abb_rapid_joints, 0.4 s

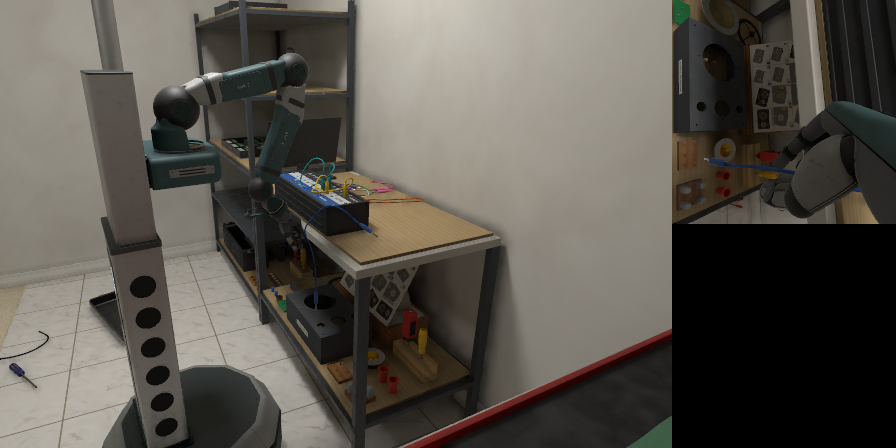R joints 1 68 136 -62 -43, 389 -19 761, 12 -41 -90, 84 52 -13, 8, tips 16 29 123, 16 61 124, 6 44 73. Torso joints 735. Base. Camera -190 -1230 1339, 48 80 -35, 86 -51 0
MoveAbsJ [1.3,68.5,136.0,-61.6,-42.9], vmax, fine, tool0;
g_MoveTo 8.3;
Set_thumb [15.5,29.1,123.3];
Set_index [16.1,61.4,124.2];
Set_middle [6.2,43.6,73.2];
Set_torso [734.9];
Set_base [0.0,0.0,0.0];

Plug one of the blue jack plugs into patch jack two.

MoveAbsJ [-2.6,90.5,119.2,-78.7,-44.9], vmax, fine, tool0;
g_MoveTo 12.6;
Set_thumb [15.4,27.1,124.4];
Set_index [15.0,66.3,125.2];
Set_middle [6.2,43.5,73.9];
